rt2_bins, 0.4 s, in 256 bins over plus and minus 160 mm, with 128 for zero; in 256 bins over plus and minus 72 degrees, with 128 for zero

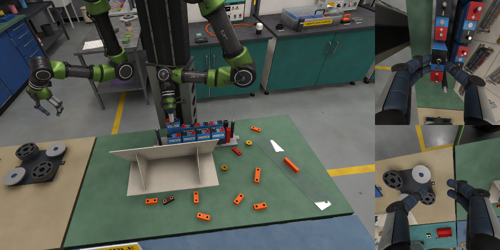R 340 -439 265, 0 0 -100, -31 95 0, 38, tips 0 -28 146, 12 26 147, -12 26 146. L 155 93 148, -2 -1 -100, 92 38 -2, 20, tips 0 19 144, 12 -17 146, -12 -17 146. Base. Camera 869 449 859, -68 -26 -69, -30 95 -7

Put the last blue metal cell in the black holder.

0 128 128 128 128 128 128 180 128 128 128 128 128 128 128 128 128 128 128 124 128 128 128 245 128 128 128 128 128 128 128 128 128 128 128 128
